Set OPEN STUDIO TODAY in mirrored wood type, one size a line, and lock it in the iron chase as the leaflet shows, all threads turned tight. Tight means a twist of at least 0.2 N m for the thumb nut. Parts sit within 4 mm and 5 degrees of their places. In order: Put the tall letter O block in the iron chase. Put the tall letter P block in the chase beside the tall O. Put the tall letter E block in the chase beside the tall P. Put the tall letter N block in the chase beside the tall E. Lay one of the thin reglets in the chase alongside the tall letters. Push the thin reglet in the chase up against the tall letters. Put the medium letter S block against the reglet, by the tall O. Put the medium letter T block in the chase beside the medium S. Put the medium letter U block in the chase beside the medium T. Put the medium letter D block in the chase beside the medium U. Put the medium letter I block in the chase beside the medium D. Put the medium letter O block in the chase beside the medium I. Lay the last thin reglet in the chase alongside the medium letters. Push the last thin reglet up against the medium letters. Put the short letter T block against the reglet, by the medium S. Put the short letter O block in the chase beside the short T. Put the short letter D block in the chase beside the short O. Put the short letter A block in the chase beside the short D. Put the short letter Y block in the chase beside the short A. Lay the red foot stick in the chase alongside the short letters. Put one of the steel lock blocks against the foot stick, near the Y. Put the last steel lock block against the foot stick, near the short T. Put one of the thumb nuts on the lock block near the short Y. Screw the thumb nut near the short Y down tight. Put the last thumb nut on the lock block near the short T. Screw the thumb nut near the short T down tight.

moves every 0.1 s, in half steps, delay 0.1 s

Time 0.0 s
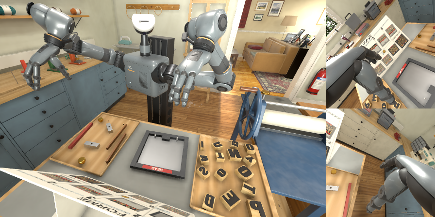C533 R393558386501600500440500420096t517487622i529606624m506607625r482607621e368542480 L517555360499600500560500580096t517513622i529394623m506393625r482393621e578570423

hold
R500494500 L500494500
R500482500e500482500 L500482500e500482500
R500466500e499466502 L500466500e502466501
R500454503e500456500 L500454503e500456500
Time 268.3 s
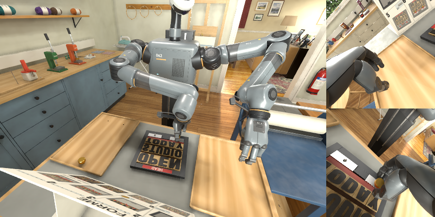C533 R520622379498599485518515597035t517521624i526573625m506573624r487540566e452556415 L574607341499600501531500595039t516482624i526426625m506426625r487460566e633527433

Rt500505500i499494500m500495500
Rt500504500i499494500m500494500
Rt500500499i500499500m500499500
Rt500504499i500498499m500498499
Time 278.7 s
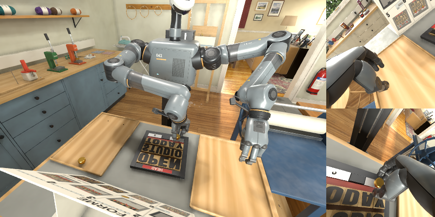C533 R520622379496599488541513590035t517521623i526572624m506572624r487540566e446557416 L574607341499600501531500595039t516482624i526426625m506425625r487460566e633527433

R497500500500468503500
R497500500
R497500500499500502500
R498500499
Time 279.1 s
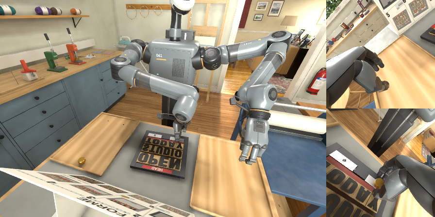C533 R520622379498599487518513598035t517521623i526572624m506572624r487540567e453555414 L574607341499600501531500595039t516482624i526426625m506426625r487460566e633527433

hold
hold
Rt500504500i500497500m500496500
Rt500505500
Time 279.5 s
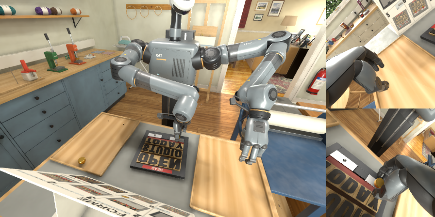C533 R520622379498599487518513598035t517521623i526572624m506572624r487540566e453555414 L574607341499600501531500595039t516482624i526426625m506425625r487460566e633527433

Ri500497500m500496500
Rt500504500i500497500m500496500
Rt500504500i500497500m500496500
Ri500497500m500496500
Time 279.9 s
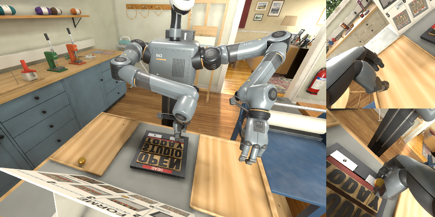C533 R520622379498599487518513598024t517526623i525568624m506567624r487540566e453555414 L574607341499600501531500595039t516482624i526426625m506425625r487460566e633527433

Rt500499500i500497500m500501500
Rt500502499i500501500m500499499
Rt500508498i500499500m500497499r500500498
Rt501511498i500498500m500495499r500500497
R500500500500518500500t500505499i500499500m500497500r500500497
R502500501500562500500t500506499i500498499m500497499r500500497e460498508
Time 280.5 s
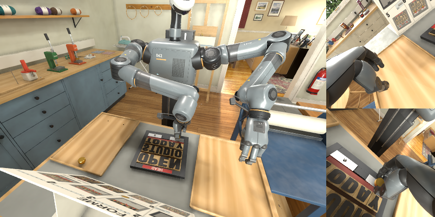C533 R520622379498599487518513597021t517529623i525566624m506566624r487540565e453555414 L574607341499600501531500595039t516482624i526426625m506425625r487460566e633527433

R502500501500602500500t501507498i500497499m500496498r500500497
R502500501498616499500t501509498i500496499r500500497e417488521
R502498501498618499500t501510497i500496499m500496498r500500497
R503498500498618499500t501511497i500495499m500495499r500500497e425466527
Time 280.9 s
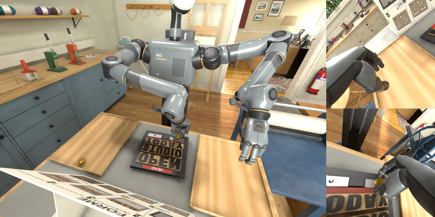C533 R520623379490599491572514568020t517529623i525566624m506565624r487540561e441554417 L574607341499600501531500595039t516482624i526426625m506426625r487460566e633527433

R503498500500610497500t502512497r500501498e450440520
R501498498500598497500r500501498
R501498498498586499500m500495498r500501499
R501498498500580500500e485470511
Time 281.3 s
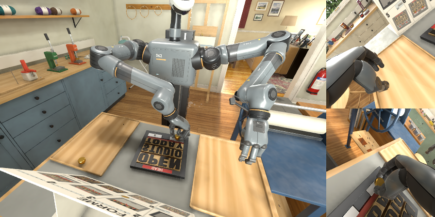C533 R520622379487599501599513494019t517529623i525566624m506564624r487541558e430543421 L574607341499600501531500595039t516482624i526426625m506426625r487460566e633527433

R501498498501582498500r500501499e480510510
R501500498498584499500
R501498498498592499500
R501498498500606500500
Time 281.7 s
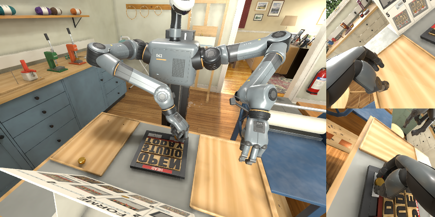C533 R520623379490599508578513439019t517529623i525566624m506564624r487542557e426543423 L574607341499600501531500595039t516482624i526426625m506426625r487460566e633527433

R500498497500616500500
R500498497499620502500e548532476
R500498497499620502500
R498498496499620502500e569528474
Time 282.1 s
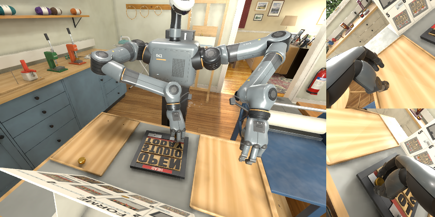C533 R520623379499599513519513403019t517529623i525566624m506564624r487542557e431551421 L574607341499600501531500595039t516482624i526426625m506425625r487460566e633527433

R498498499500600503500
R498498499500554503500
hold
hold
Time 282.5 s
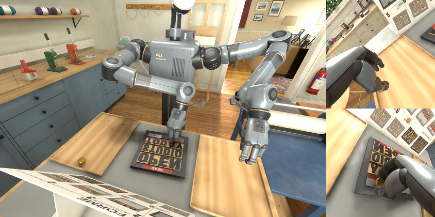C533 R520623379508599510447513416019t517529623i525565624m506564624r487542557e442556417 L574607341499600501531500595039t516482624i526426625m506426625r487460566e633527433

R498496499t501510498i500496499m500496499r500501500
R500496497499492502500t500504499i500499499m500499499
R501496498499450502500t500499500i500501500m500501500r500499500
R501496498500406500500r500499500e443466517
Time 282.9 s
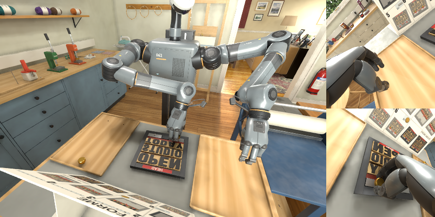C533 R520623379507599510447512416020t517528624i525565624m506564624r486543556e442556417 L574607341499600501531500595039t516482624i526426625m506425625r487460566e633527433

R500498500500384500500t500499500i500502501m500502500
R500500503502380501500t500499500i500503500m500502500
R500500503503380500500t500495500i501506500m500505500r500500501e449464525
R499500502501382498500t500494500i500504500m500505500r500499505
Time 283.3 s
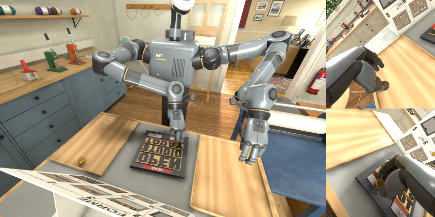C533 R520622379497599512520512403025t517526624i525568624m506567624r487542557e430550421 L574607341499600501531500595039t516482624i526426625m506426625r487460566e633527433

R499500502500396497500t500496499i500503500r500500506e485448511
R499500502501410498500t500499500r500499506
R500498500501418498500r500499505
R500500500501422498500m500501500r500499504
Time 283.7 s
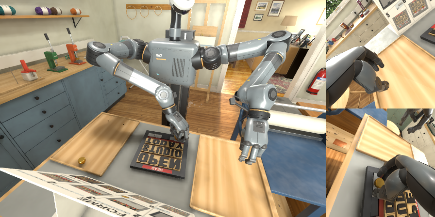C533 R520622379490599506582512445034t517521623i526572624m506572624r487541563e427540423 L574607341499600501531500595039t516482624i526426625m506426625r487460566e633527433

R502498501500422500500e508526493
R502498504500420500500e503576492
R499500502502408501500e517598490
R496502502502392501500
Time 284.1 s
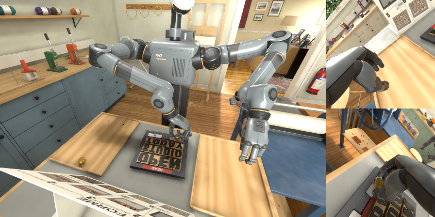C533 R520622379488599499599512499035t517521624i526572624m506573624r487540566e429546422 L574607341499600501531500595039t516482624i526426625m506426625r487460566e633527433

R499500502502382501500
R499500502502380501500
R499502502502380501500
R497502500500384503500e587488480
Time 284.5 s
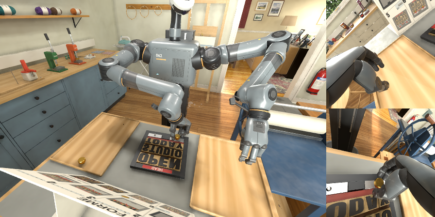C533 R520622379493599491567512573035t517521624i526572624m506573624r487540566e442557417 L574607341499600501531500595039t516482624i526426625m506426625r487460566e633527433

R497500500500424503500
R498500499500470503500
hold
R497500500
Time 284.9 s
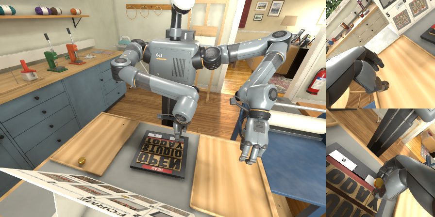C533 R520622379499599488517512598035t517521624i526572624m506573624r487540566e454556415 L575607341499600501531500595039t516482624i526426625m506426625r487460566e633527433

hold
Rt500503500i500499500m500499500
Rt500505500i500496500m500496500
Rt500505500
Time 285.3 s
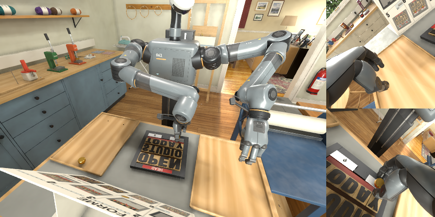C533 R520622379498599488517512598034t517522624i526572624m506573624r487540566e454556415 L574607341499600501531500595039t516482624i526426625m506425625r487460566e633527433

Rt500505500i500496500m500496500
Rt500504500i500496500m500496500
Rt500499500m500496501
Rt500501499i500501500m500501500
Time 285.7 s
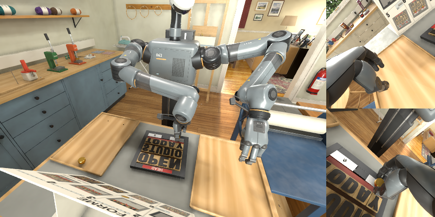C533 R520622379498599488518512598024t517527624i525567624m506567624r487540566e454556415 L574607341499600501531500595039t516482624i526426625m506426625r487460566e633527433

Rt500505499i500500499m500500499
Rt501510498i500498500m500498499r500500497
Rt501512497i500496499m500496498
Rt501512497i500496500m500496499r500500497
Rt501513497i500495499m500495499r500500497
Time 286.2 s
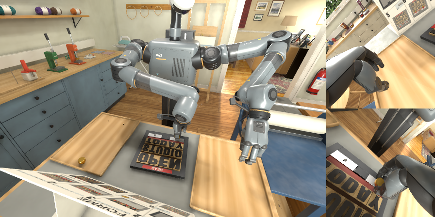C533 R520623379498599488518512598020t517529623i525566624m506566624r487540564e454556415 L574607341499600501531500595039t516482624i526426625m506425625r487460566e633527433

R500498503500504500500r500500497
R502498501498544499500t501514496i500495498m500495498r500500497e470496503
R502500501498590499500r500500497
R502500501498614499500e416494520
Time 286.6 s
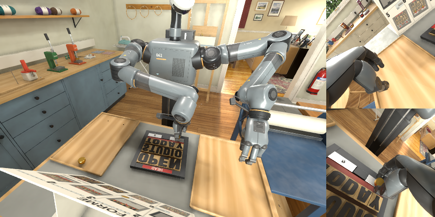C533 R520623379496599488530512595019t517529623i525565624m506565624r487540561e451556415 L574607341499600501531500595039t516482624i526426625m506426625r487460566e633527433

R502498501500620500500r500501498
R503498500500618500500e424472526
R504500498498614499500e435450524
R503498500500602497500r500501499e455440521
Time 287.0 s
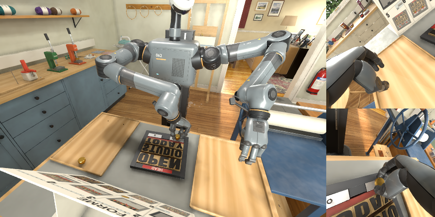C533 R520623379488599495591513539019t516530623i525565624m506566624r487541558e435553419 L574607341499600501531500595039t516482624i526426625m506426625r487460566e633527433

R501498498500586497500
R502498497500580497500e487450511
R502498497500578500500
R502498497500578500500
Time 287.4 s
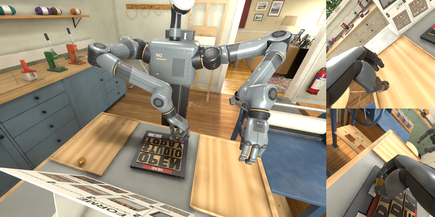C533 R520623379489599503595512472019t516530623i525565624m506566624r487542557e428541423 L574607341499600501531500595039t516482624i526426625m506425625r487460566e633527433

R502500497500578500500
R500500497498588499500e496530499
R500500497500606500500
R501500496499618502500e535534479
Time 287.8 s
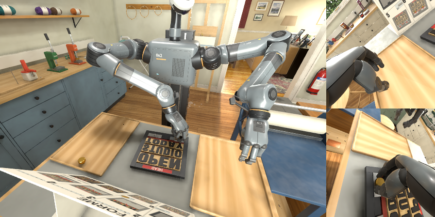C533 R520623379493599510563512424019t516530623i525565624m506566624r487542557e427543423 L574607341499600501531500595039t516482624i526426625m506426625r487460566e633527433

R499498494499620502500
R498498496499620502500e566528471
R498500496500620500500
R497498498499590502500
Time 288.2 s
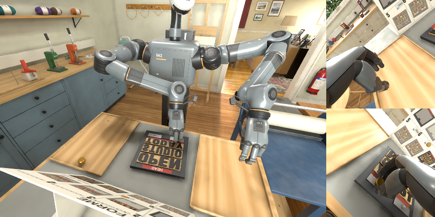C533 R520623379503599512482512402019t516530623i525565624m506566624r487542557e436550418 L574607341499600501531500595039t516482624i526426625m506425625r487460566e633527433

R497498498500544503500e529510491
hold
Rt503514496i500495499r500501499
Rt503513497
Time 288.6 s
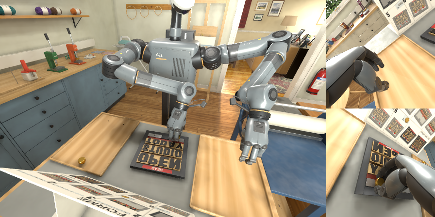C533 R520623379507599509445512418019t516530623i525565623m506566624r487542557e443553416 L575607341499600501531500595039t516482624i526426625m506426625r487460566e633527433

Rt501506499i500498500m500497500
R498496499499500502500t499500500i500500499m500501500r500499501
R498496499499470502500t499499500i500501500
R500498500500422500500i500502500m500502500e453472513
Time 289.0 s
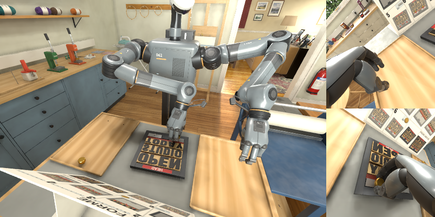C533 R520623379507599509445511418021t516528624i525565624m506566624r486543556e444553416 L574607341499600501531500595039t516482624i526426625m506425625r487460566e633527433

R500500500502390501500t500499499i500503500m500503500
R499500502502380501500t500498499i500504500m500504500
R499500502501378498500t500494499i500505500m500504500r500499504e439468529
R498502503501378498500t501494500i500503501r500499505
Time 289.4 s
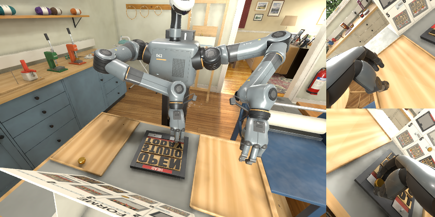C533 R521622379500599511500511401025t516526623i525567623m506568624r487542557e432548420 L574607341499600501531500595039t516482624i526426625m506425625r487460566e633527433

R499500502501392498500t501496501i500502501m500502501r500498506e482450514
R500500500501412498500t501499501i500501501r500499505
R501496498501424498500i500501500r500500504e516450499
R500498500501430498500
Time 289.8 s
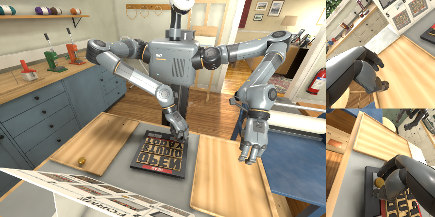C533 R520622379491599507578511438035t517520624i526572625m506572625r487540564e428538423 L574607341499600501531500595039t516482624i526426625m506426625r487460566e633527433

R500500500500432500500e510508493
R500498500500430500500r500500501e495560494
R499498502501426498500e491594496
R499500502500412500500e510608493
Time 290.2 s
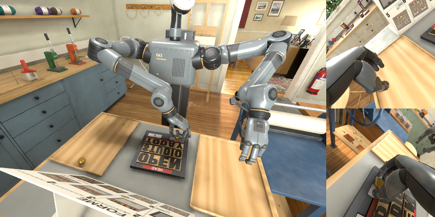C533 R520622379489599501598511485035t517521624i526572624m506572625r487540566e429539422 L574607341499600501531500595039t516482624i526426625m506426625r487460566e633527433

R499502502502394501500
R499500502502382501500
R500500500500380500500
R500502500499380502500
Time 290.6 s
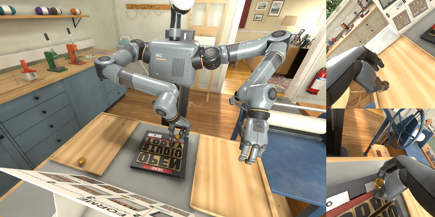C533 R520622379492599494583510555035t517521624i526572624m506572625r487540567e437556419 L574607341499600501531500595039t516482624i526426625m506426625r487460566e633527433

R497502500499382502500e592486476
R497500500500420503500
R498500499499468504500
R498500499
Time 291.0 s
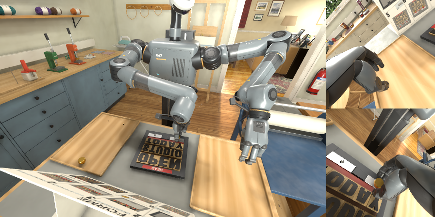C533 R520622379499599490520510597035t517521624i526572624m506572625r487540567e453556415 L574607341499600501531500595039t516482624i526426625m506426625r487460566e633527433

hold
hold
hold
R500500500t500506500i500496500m500495500
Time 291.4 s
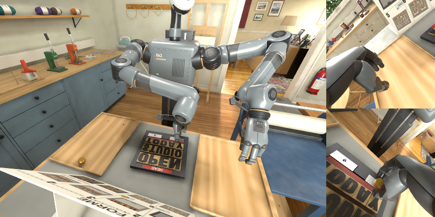C533 R520622379498599489518511598035t517521624i526572624m506572625r487540567e454556414 L574607341499600501531500595039t516482624i526426625m506426625r487460566e633527433

hold
Rt500506500i500496501m500494500
Rt500505500i500496501m500495500
Ri500495500
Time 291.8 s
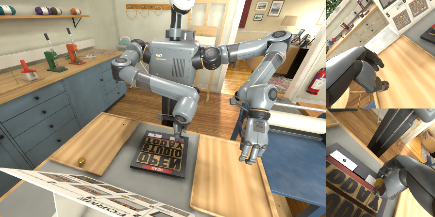C533 R520623379498599489518511598025t517526624i525569625m506567625r487540567e454556414 L574607341499600501531500595039t516482624i526426625m506426625r487460566e633527433

Rt500503499i500499499m500499499
Rt501508497i500497498m500497498r500500497
Rt501510497
R500500500500518500500t501511497i500496499m500496498r500500497
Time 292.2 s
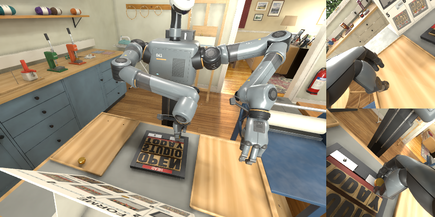C533 R520623379498599489518511598020t517529623i525566624m506565624r487540565e454556414 L574607341499600501531500595039t516482624i526426625m506426625r487460566e633527433

R502500501500562500500t501512497i500495499m500495498r500500497e458498506
R502498501498602499500t501512497i499493499m500494499r500500497
R500498503498618499500m500495499r500500497e408490524
R500498500498618499500t501513496r500500497
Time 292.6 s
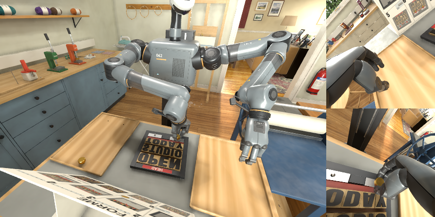C533 R520623379492599491565512575019t517529623i525566624m506564624r487540561e446556416 L574607341499600501531500595039t516482624i526426625m506426625r487460566e633527433

R500500500501616498500m500495498e425466527
R503500500500610497500t502512497i500495498r500501497e443444523
R503498500498594499500
R501498498498580499500e481444513
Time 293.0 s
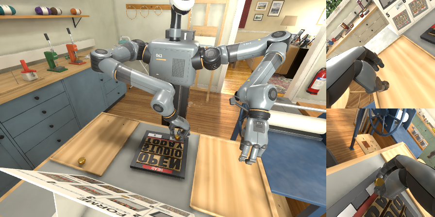C533 R520623379489599500599511503019t516529623i525565624m506563624r487541558e430548421 L574607341499600501531500595039t516482624i526426625m506426625r487460566e633527433

R501500498500576500500t503513497i500495499r500501499e494444508
R500498500500576500500
R500498500500576500500
R501500498498580499500
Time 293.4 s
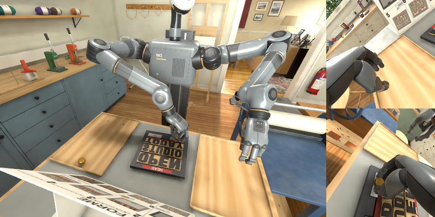C533 R520623379490599506585511449019t517529623i525566624m506564624r487542557e428538423 L574607341499600501531500595039t516482624i526426625m506426625r487460566e633527433

R501500498500594500500
R501500498500610500500e518540486
R501500498499618502500t502511497m500496499r500501500
R500500497499622502500e559534471
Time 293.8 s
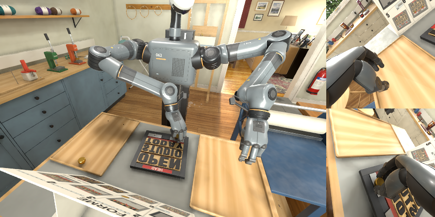C533 R520623379498599511531511405019t517529623i525566624m506563624r487542556e428545422 L574607341499600501531500595039t516482624i526426625m506426625r487460566e633527433

R500500497499622502500i500495499
R500498497499614502500t502511497e571530475
R498498499500576503500t502511497i500496499m500497499
R498500499500532503500t502510497
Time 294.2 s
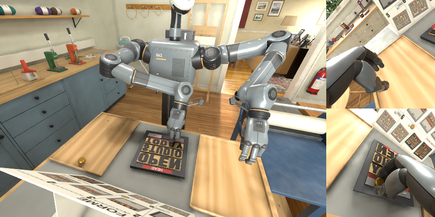C533 R520623379507599509450511414019t516529623i525565624m506564624r486543556e440553417 L574607341499600500531500595039t516482624i526426625m506426625r487460566e633527433

hold
hold
R500498497t502509498i500497499
R501496498500492503500t501503500i500499500m500499500
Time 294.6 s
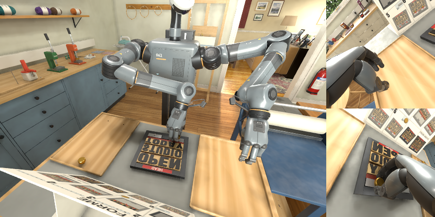C533 R520623379507599508445511417019t516528623i525565624m506563624r486543556e443554416 L574607341499600501531500595039t516482624i526426625m506426625r487460566e633527433

R501496498499450502500t500499500i500501500m500501500
R501498498500406500500t500499500i500501500m500501500e443470517
R500498500500386500500t500499500i500502500m500502500
R500498503500382500500t500499500i500503500m500502500e431470529
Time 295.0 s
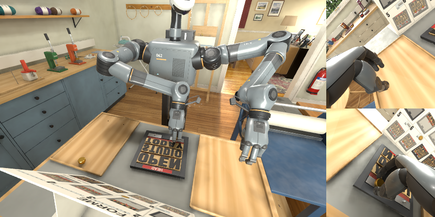C533 R520623378501600510487510401023t516526624i525566624m506565625r486543556e437550418 L574607341499600501531500595039t516482624i526426625m506425625r487460566e633527433

R500500503502378501500t500496500i501505500m500506500r500500501
R499500502503382500500t500494499m500506500r500499505e465458521
R497500500501400498500t500496500i500503500r500497507e493442510
R498498499500422497500i500502500m500502500r500498507
